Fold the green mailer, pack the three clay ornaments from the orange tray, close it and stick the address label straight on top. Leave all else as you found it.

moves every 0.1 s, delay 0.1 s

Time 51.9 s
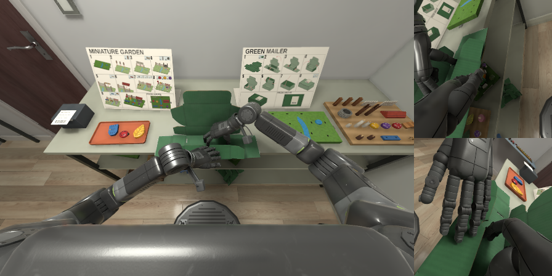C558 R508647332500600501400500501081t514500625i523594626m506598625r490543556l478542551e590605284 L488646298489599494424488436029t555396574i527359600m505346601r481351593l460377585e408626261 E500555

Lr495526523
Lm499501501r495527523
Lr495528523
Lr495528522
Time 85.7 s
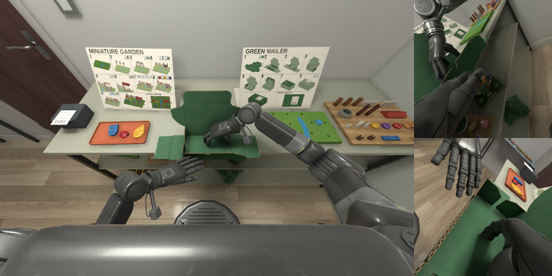C558 R508647331499600501400499500082t515499624i523594626m506598624r490541565l479539558e590605283 L469652289514599510419517444030t556396574i527356596m504347602r482355597l461378586e409627207 E500555

L501501499l499499498
L501501498l499500499
L499501496
L490500493
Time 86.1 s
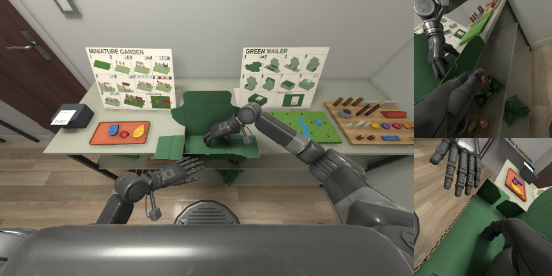C558 R508647331499600501400499501082t515499624i523594626m506598624r490541565l479539558e590605283 L470652288514598510419517444030t556396574i527356596m504347602r482355597l460377585e408627205 E500555

L478499491
L469498493
L464498497l500500501e472478487
L460499500500499499500
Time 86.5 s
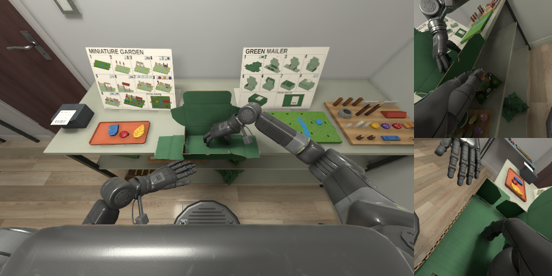C558 R508647331499600501400499501082t515499624i523594626m506598624r490541565l479539558e590605283 L458652285514598510419517444030t556396574i527356596m504347602r482355597l460377585e398619200 E500555

L457500501501497499500
L455502503501496499500
L454503504501495498500e484476485
L460503504501495498500l500500499
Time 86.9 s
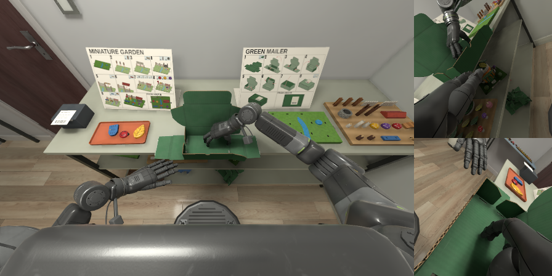C558 R508647331499600501400499501082t515499624i523594626m506598624r490541565l479539558e590605283 L439652285517598513423521440030t556396574i527356596m504347602r482355597l460377585e388608194 E500555

L469503503501496499500
L483502503501498500500
hold
hold
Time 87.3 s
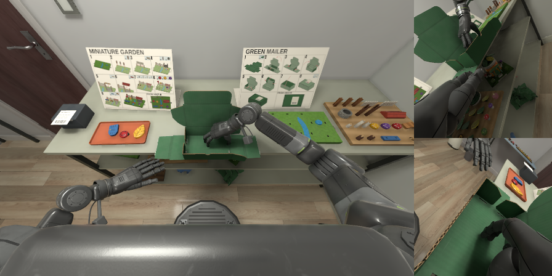C558 R508647331499600501400499501082t515499624i523594626m506598625r490541565l479539558e590605283 L430653286517597515425523437030t556396574i527356596m504347602r482355597l460377585e387604192 E500555

Ll500500501
hold
hold
hold
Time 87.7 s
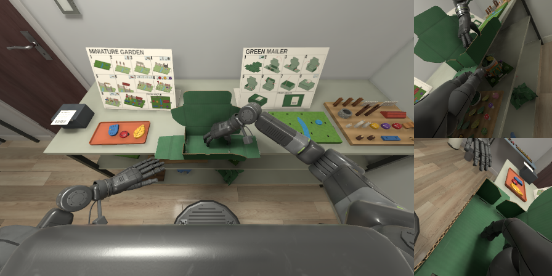C558 R508647331499600501400499501082t515499624i523594626m506598625r490541565l479539558e590605283 L430653286517597515425523437030t556396574i527356596m504347602r482355597l460377585e387604192 E500555

L501499501l500500499
hold
L501500501l500500499
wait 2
L498514504501495498500
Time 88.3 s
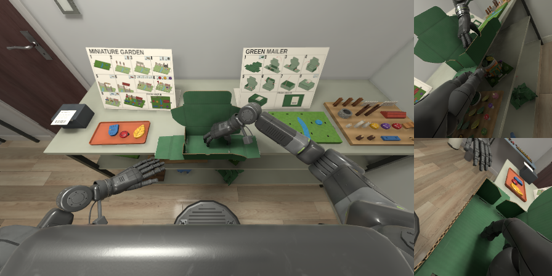C558 R508647331499600501400499501082t515499624i523594626m506598625r490541565l479539558e590605283 L431653286517597515425523437030t556396574i527356596m504347602r482355597l460377585e387604192 E500555

L496528506503490497500
L501533507503486497500
L509528509503484498500
L513518515502483499500
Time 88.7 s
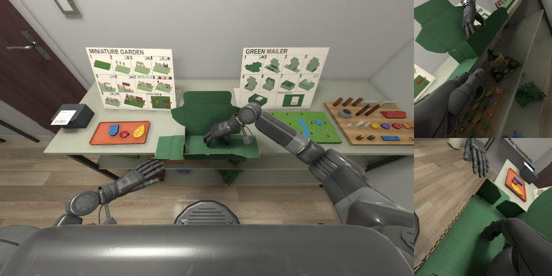C558 R508647331499600501400499500082t515499624i523594626m506598625r490541565l479539558e590605283 L431664288518596521437528428030t556396574i527356596m504347602r482355597l460377585e398611188 E500555

L512506520501484499500
L506490517503494498500
L500479511506505496500
L497478508506514496500e466489512
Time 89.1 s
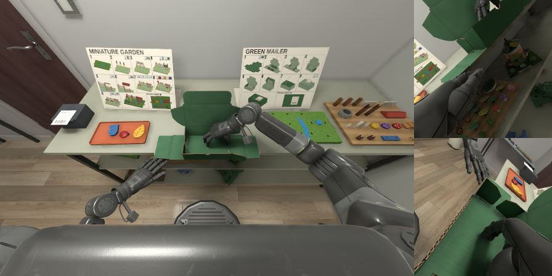C558 R508647331499600501400499501082t515499624i523594626m506598624r490541565l479539558e590605284 L434664295518595527449532420030t556396574i527356596m504347602r482355597l460377585e403615189 E500555

L498482509504518497500e464491521
L499484511502519499500
L499484512500520500500m501499499
L497484513499520501500
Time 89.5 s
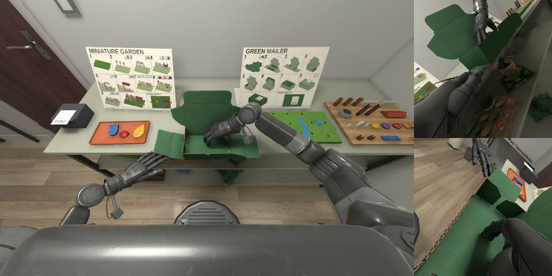C558 R508647331499600501400499500082t515499624i523594626m506598625r490541565l479539558e590605283 L434656298528592526432538438029t556396574i527356596m503348603r482355597l460377585e389612200 E500555

L495483515498520502500
L494483516498520503500m502498498
L494482517498519503500m501497497
L499481519498519503500m501496496
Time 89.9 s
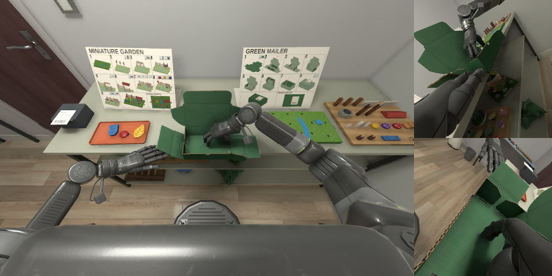C558 R508647331499600501400499500082t515499624i523594626m506598625r490541565l479539558e590605283 L432649304531594515415534459029t556396574i527356596m504349604r482355597l460377585e378608218 E500555

L505481523499519503500
L510481525499519504500m501497496
L514481527499519504500m500499498
L521483528499516504500m499498497
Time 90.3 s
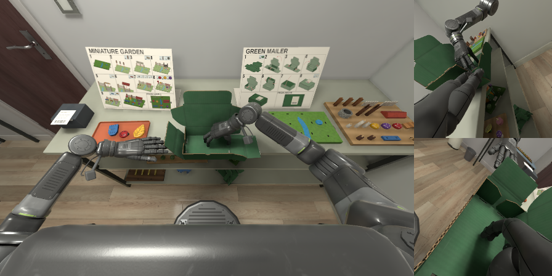C558 R508647331499600501400499500082t515499624i523594626m506598625r490541565l479539558e590605283 L434642312528596505405528484030t556396574i527356596m506347602r482355597l460377585e376607240 E500555

L529485528499512504500
L532489525500507504500
L531493521500504503500
L519497512
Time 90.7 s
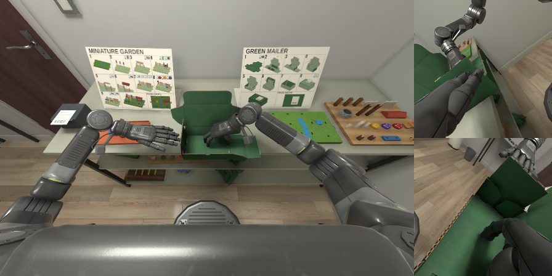C558 R508647331499600501400499500082t515499624i523594626m506598625r490541565l479539558e590605283 L445636322523597500403523500030t556396574i527356596m506346600r482355597l460377585e383610258 E500555

L509499505m498499499
Lm498500500
L501500501
Lm499501501
